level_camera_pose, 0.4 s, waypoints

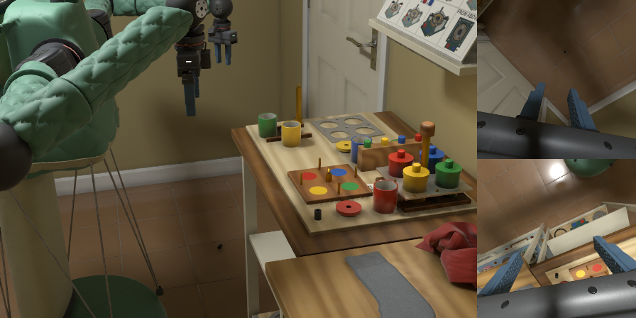R -118 478 1340, 0 100 0, 1 0 100, 110. L -83 697 2407, -1 100 0, -78 0 63, 36. Base. Camera 1603, -1 42 91, 100 4 0
R470619585500600500501500600110 L479674852499600500422500563036 B500500500

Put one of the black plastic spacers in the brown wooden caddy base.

L479674852499600500422500562036 B491544499
